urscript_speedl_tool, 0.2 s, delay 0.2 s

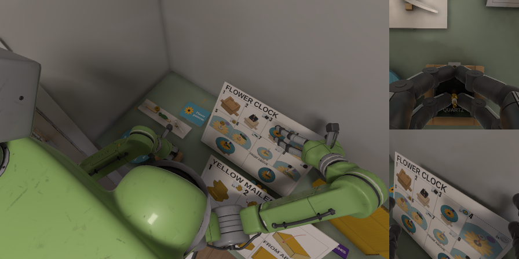R 299 631 328, -3 57 82, 100 0 4, 126, tips 18 -74 147, 18 74 147, -18 74 147, -18 -74 147. L -122 918 410, 24 93 29, 79 -1 -62, 0, tips 18 7 146, 18 -6 146, -18 -9 146, -18 10 146. Base. Camera 991, -2 88 48, 100 2 0

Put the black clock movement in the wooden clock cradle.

speedl(in_tool([0.000, 0.000, 0.000, 0.00, 0.00, 0.00]), a=5) # right
rq_move(0) # right
set_thumb([0.000, 0.000, 0.000]) # right
set_index([0.000, 0.000, 0.000]) # right
set_middle([0.000, 0.000, 0.000]) # right
set_ring([0.000, 0.000, 0.000]) # right
speedl(in_tool([0.000, 0.000, 0.000, 0.00, 0.00, 0.00]), a=5) # left
rq_move(70) # left
set_thumb([0.000, 0.260, -0.006]) # left
set_index([0.000, -0.261, 0.005]) # left
set_middle([0.000, -0.265, -0.002]) # left
set_ring([0.000, 0.256, 0.003]) # left
set_base([0.000, 0.000, 0.00])
